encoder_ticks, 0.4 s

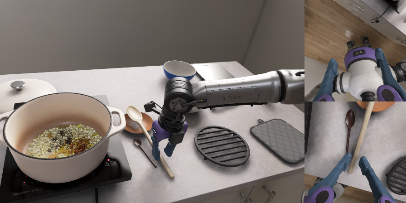R joints 17 101 -31 115 -90 71 -122, 359 -507 39, 6 -4 -100, -60 -80 0, 22. L joints 151 10 -100 84 -30 99 -106, 308 -3 425, 0 0 -100, 0 -100 0, 100. Torso joints 246. Camera 231 -35 554, 29 -76 -58, -89 -43 11
2246,3193,1694,3360,1022,2857,662,22,3767,2158,914,3006,1702,3170,842,100,246

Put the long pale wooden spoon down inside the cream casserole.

2229,3168,1684,3345,991,2840,662,22,3767,2158,914,3006,1702,3170,842,100,246
